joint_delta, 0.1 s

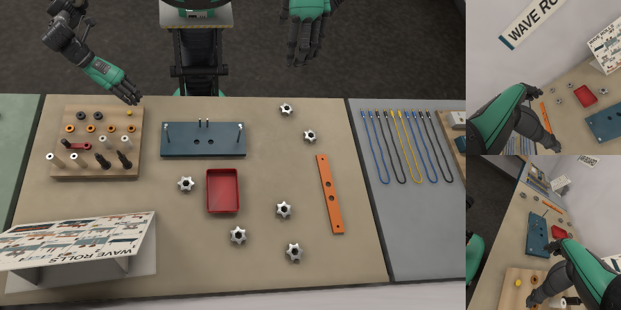R joints 3 50 13 123 86 -89 -36, 374 -263 174, 2 5 -100, 45 89 6, 96, tips 15 -12 123, 21 106 124, 4 106 125, -13 107 122, -28 104 102. L joints 101 30 -44 86 60 -115 39, 513 166 506, 0 0 -100, -100 0 0, 96, tips 15 12 123, 21 -106 124, 4 -106 125, -13 -107 122, -28 -104 102. Torso joints 320. Base. Camera 945 -42 924, -39 13 -91, 12 99 9

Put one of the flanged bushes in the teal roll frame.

R500500500499500500499500t500500500i500500500m500500500r500500500l500500500 L500499500499500500500500 B535528460
